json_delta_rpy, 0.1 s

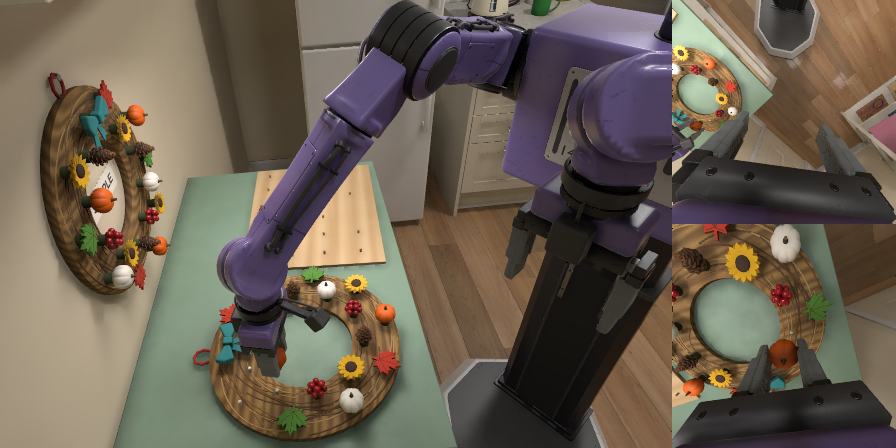R 583 -252 110, -1 0 -100, 77 63 -1, 37. L 383 55 361, 0 0 -100, 0 100 0, 94. Base. Camera 769 146 738, -49 -59 -64, -74 67 -5

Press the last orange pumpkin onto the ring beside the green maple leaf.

{"right": {"position": {"x": 0.6, "y": 0.2, "z": -0.4}, "grip": 0.29}}
